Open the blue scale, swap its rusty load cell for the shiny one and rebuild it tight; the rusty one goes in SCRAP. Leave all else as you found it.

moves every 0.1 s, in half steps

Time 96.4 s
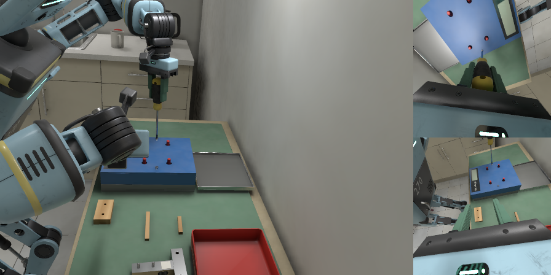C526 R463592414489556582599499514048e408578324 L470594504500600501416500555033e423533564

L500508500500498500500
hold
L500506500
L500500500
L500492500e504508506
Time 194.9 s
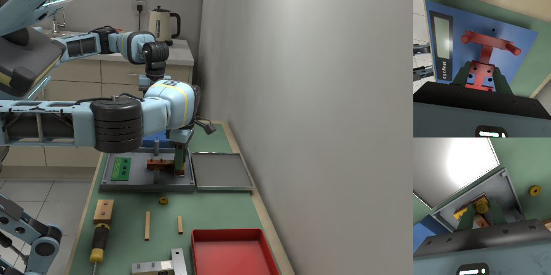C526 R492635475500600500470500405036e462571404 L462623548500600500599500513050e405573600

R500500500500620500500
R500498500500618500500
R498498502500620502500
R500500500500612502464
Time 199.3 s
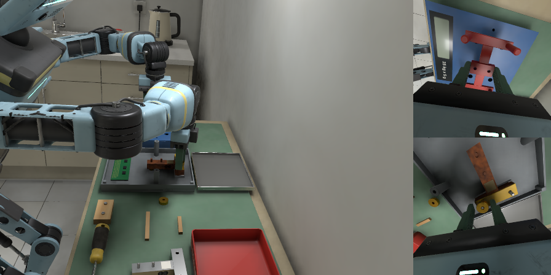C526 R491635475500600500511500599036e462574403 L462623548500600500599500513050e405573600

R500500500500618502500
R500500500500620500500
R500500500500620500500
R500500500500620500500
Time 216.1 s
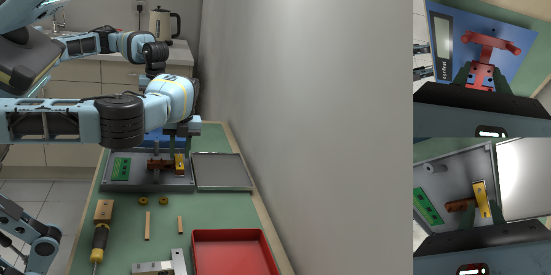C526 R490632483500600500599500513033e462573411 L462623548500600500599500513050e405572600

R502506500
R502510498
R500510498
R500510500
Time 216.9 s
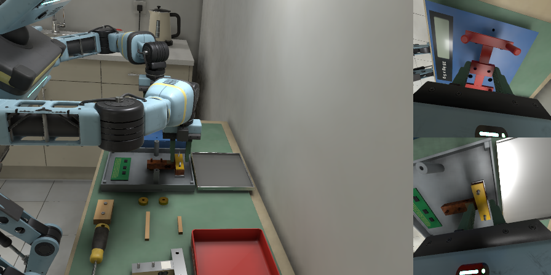C526 R490636483500600500599500513033e462575411 L462623548500600500599500513050e405572600

R500506500
R500506500
R500506500
R500506500
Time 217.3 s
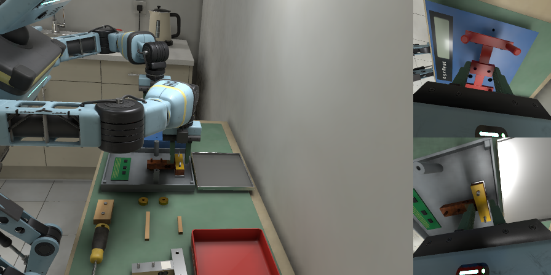C526 R490637483500600500599500513033e462575411 L462623548500600500599500513050e405572600

R500506500
R500500500
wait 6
R500500500500500500467
hold
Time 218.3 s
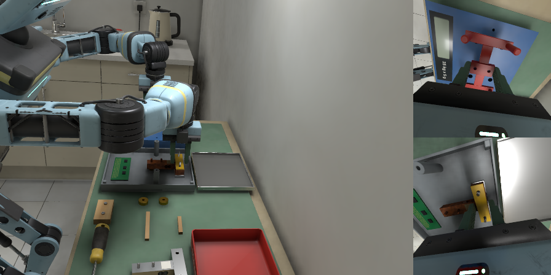C526 R490637483500600500599500513025e462575411 L462623548500600500599500513050e405572600

hold
R500500500
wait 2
R500490500
R500480500
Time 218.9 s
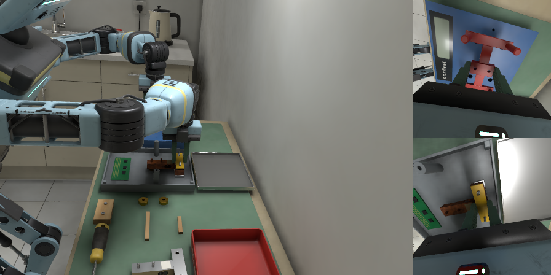C526 R490636483500600500599500513023e462575411 L462623548500600500599500513050e405572600

R500472500
R500472498
R500464496
R498456490
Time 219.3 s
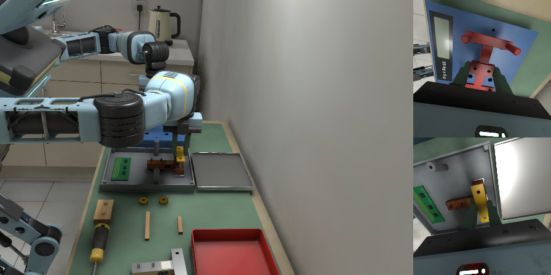C526 R491628483500600500599500513023e462572411 L462623548500600500599500513050e405572600

R496464460
R495482426
R494494402
R493500394
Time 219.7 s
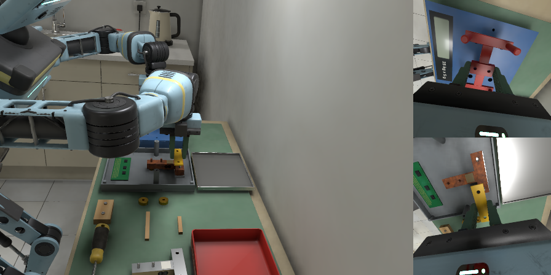C526 R490625469500600500599500513023e461569396 L462623548500600500599500513050e405572600

R493502394
R493504394
R493502394e470494407
R493502394
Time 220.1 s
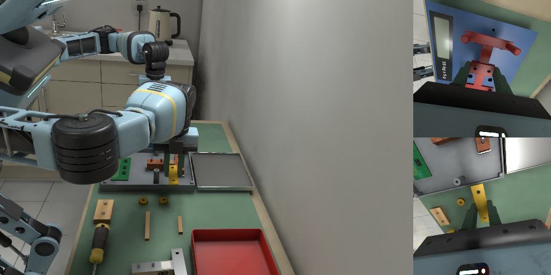C526 R488625443500600500599500513023e457569375 L462623548500600500599500513050e405572600

R493502396
R495508398
R496520416
R497534438
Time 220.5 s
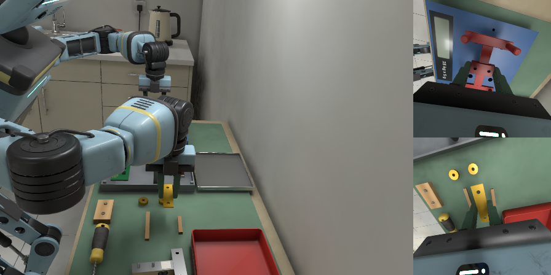C526 R487629423500600500599500513023e448571358 L462623547500600500599500513050e405572600

R498550464
R501562484
R500568496
R500564500500502498500e500520500
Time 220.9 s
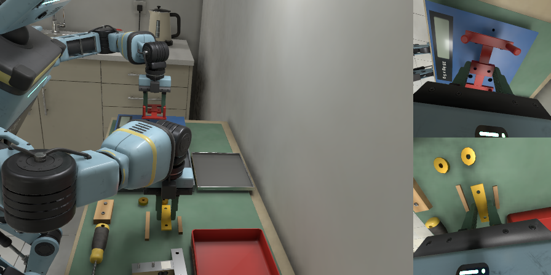C526 R487642420499600500599501513023e446577354 L462623548500600500599500513050e405572600

R500546500
R500526500
R500512500
hold
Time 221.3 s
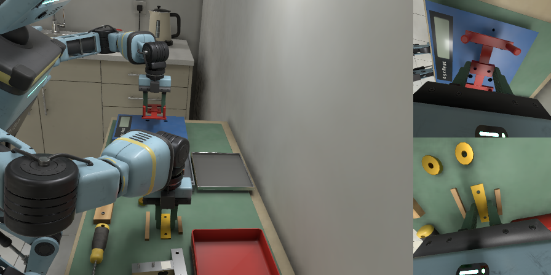C526 R487647420500600500599500513023e446579355 L462623548500600500599500513050e405572600

hold
R500502500500500500511
hold
hold
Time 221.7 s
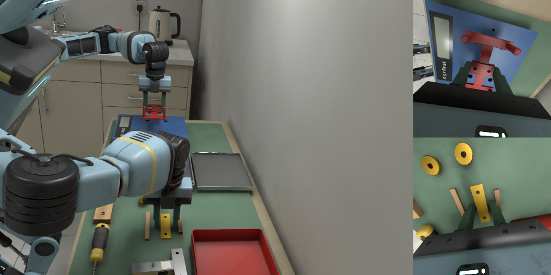C526 R487647420500600500599499513034e446579355 L462623548500600500599500513050e405572600

hold
R498490500
R498466500
R500438500
R500418500
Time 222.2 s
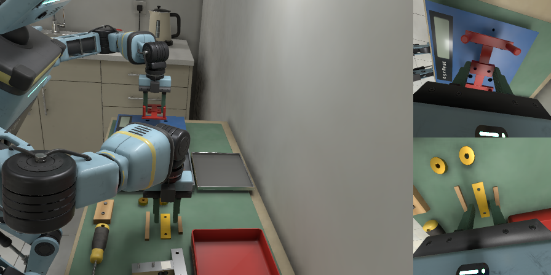C526 R487642420500600500599500513034e446576354 L462623548500600500599500513050e405572600

R498414510500504500500
R497428526500516500500
R498450552500534502503e524474537
R496474578500556502500e535478558
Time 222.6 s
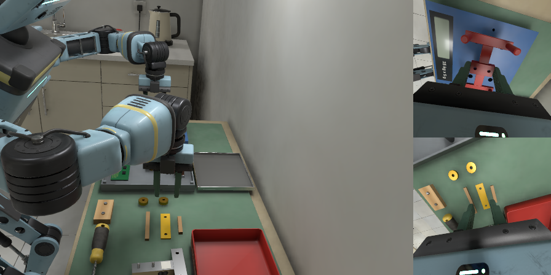C526 R487625425500600501600500500037e448570358 L462623547500600500599500513050e405572600

R496492596500572502500e541486572
R495498604500576500500e540488582
R493502604500576500503
R495498604500576500500
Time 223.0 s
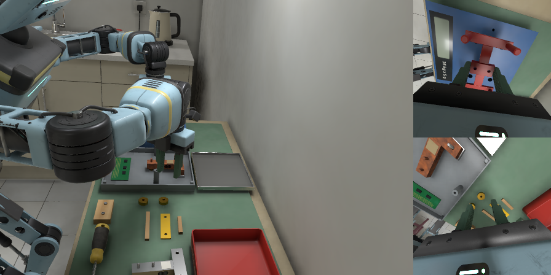C526 R485623447500600500585500448040e456567375 L462623548500600500599500513050e405572600

R495502604500576500500
R495500606500576500500
R493500604500576500504
R493502600502576500500
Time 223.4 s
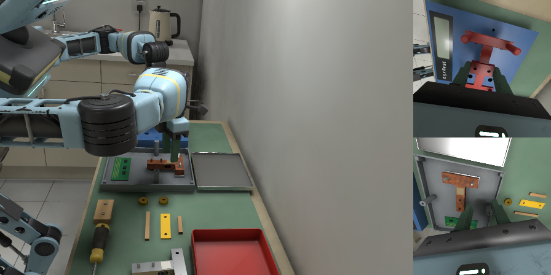C526 R484624469500600500544500410044e461567395 L462623548500600500599500513050e405572600

R496512582502564500500
R498528552500538500500
R499530524500518500500
R500516508
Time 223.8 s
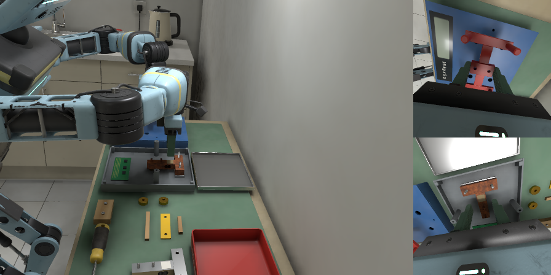C526 R483628482500600500513500401044e462569408 L462623548500600500599500513050e405572600

hold
hold
R502522500500498498500
R502542500
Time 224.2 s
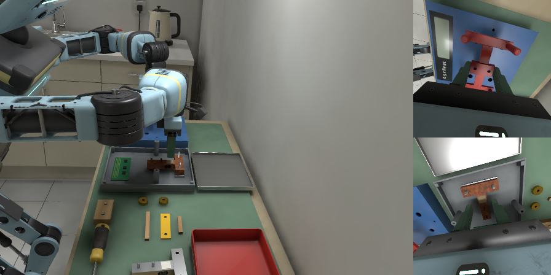C526 R484630482500600500513500401044e462570408 L462623548500600500599500513050e405572600

R500546498500498500500
R500536500
R500530500
R500526500
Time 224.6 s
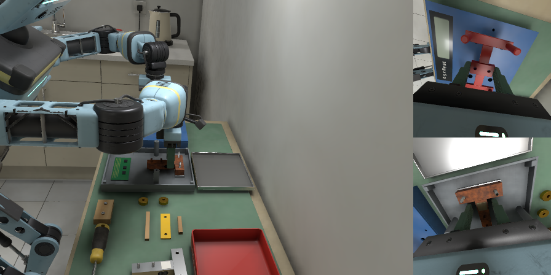C526 R483639482500600500514500401044e462575408 L462623548500600500599500513050e405572600

R500516500
R500506500
hold
R500500500500500500460
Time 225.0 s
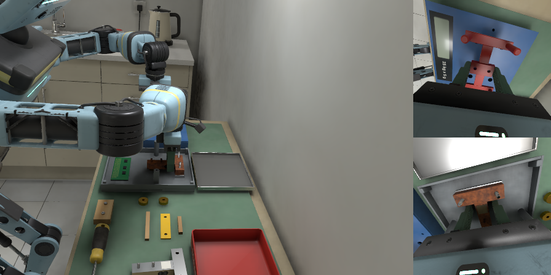C526 R483641482501600500514500401044e462576408 L462623548500600500599500513050e405572600

R500500500500500500460
R500500500500500500463
hold
hold
hold
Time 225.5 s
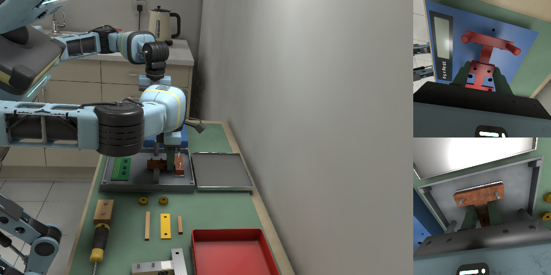C526 R484641482501600500514500401025e462576408 L462623548500600500599500513050e405572600

R500488500e500486500
R500478500
R500468500
R500466500
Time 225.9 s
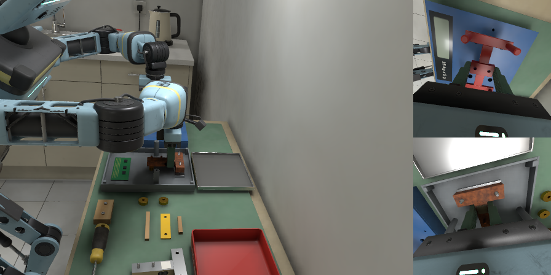C526 R484638482500600500514500401025e462573408 L462623548500600500599500513050e405572600

R500464500
R500464500
R500464500
R500460498
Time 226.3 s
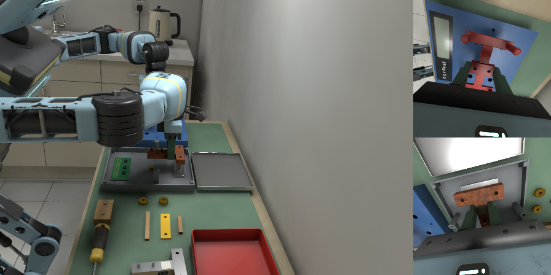C526 R484631482500600500514500401025e462570408 L462623548500600500599500513050e405572600

R502454492
R509452478
R524466449
R538486422
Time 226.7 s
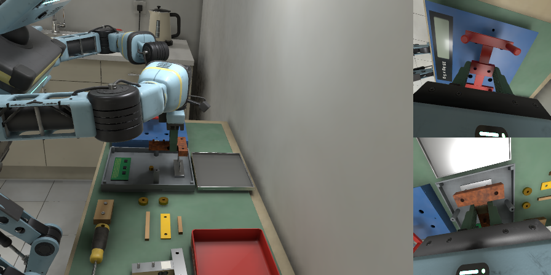C526 R485623479501600500514500401025e461566403 L462623548500600500599500513050e405572600

R544498406
R544498408
R544496408
R542498408
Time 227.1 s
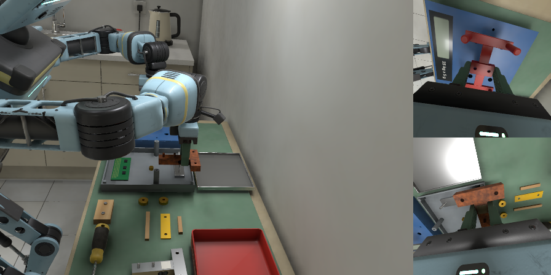C526 R496623457500600500514500401025e460567388 L462623548500600500599500513050e405572600

R544498408e485498441
R544498408e484500447
R544496408e484502451
R544496410e484502457
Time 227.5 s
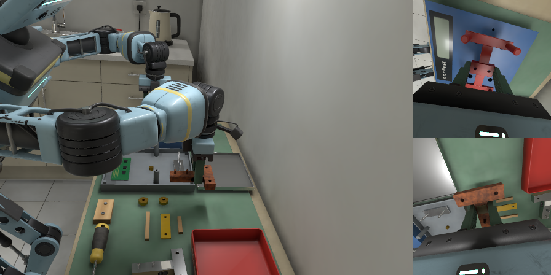C526 R506623437500600500514500401025e457567376 L462623548500600500599500513050e405572600

R544496408e486502463
R544496410e487504469
R544498408e485502471
R544498410e489502479
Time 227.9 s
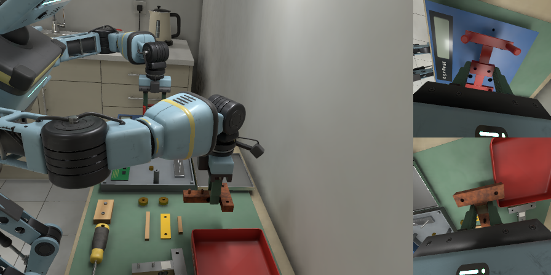C526 R515623417500600500514500401025e454568369 L462623548500600500599500513050e405572600

R544496408500500498500e493500484
R544498410
R542502414
R538506424
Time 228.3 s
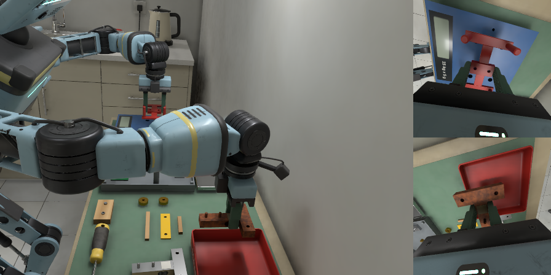C526 R525624397500600500514500401025e453569367 L462623547500600500599500513050e405572600

R524524447
R513534475
R504524492
hold
